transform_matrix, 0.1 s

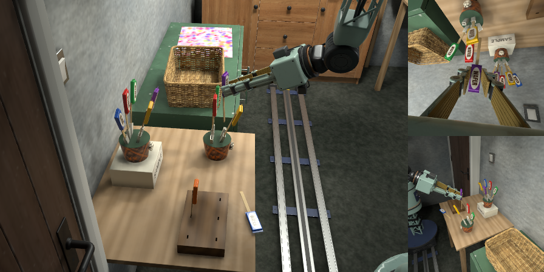R 569 -524 1088, 85 -6 -52, 10 99 7, 31. Base. Camera 303 482 1687, 27 -75 -61, -94 -34 1
matrix: -0.509 0.104 0.854 0.569 0.111 0.992 -0.055 -0.524 -0.854 0.067 -0.517 1.088; gripper: 0.031
base: 0.000 0.000 0.000

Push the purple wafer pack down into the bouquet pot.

matrix: -0.375 -0.006 0.927 0.558 0.104 0.993 0.048 -0.566 -0.921 0.114 -0.372 1.086; gripper: 0.030
